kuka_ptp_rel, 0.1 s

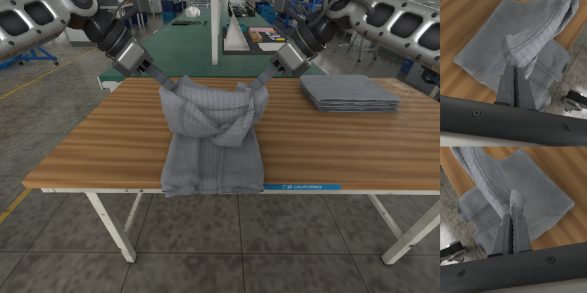R joints 97 31 -82 66 -68 68 -32, 610 -88 214, 27 60 -75, 91 -41 0, 3. L joints 98 35 -84 65 115 -69 -36, 610 124 214, 27 -59 -76, -91 -41 -1, 3. Torso joints 315. Base. Head 0 38. Camera 126 0 401, 79 0 -61, 0 -100 0

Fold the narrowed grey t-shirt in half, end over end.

R: PTP_REL {A1 -0.51, A2 0.34, A3 0.13, A4 0.85, A5 0.34, A6 0.77, A7 -1.61}
R: GRIP(0.4)
L: PTP_REL {A1 -0.44, A2 0.54, A3 0.13, A4 1.12, A5 0.09, A6 -0.84, A7 -1.19}
L: GRIP(0.0)
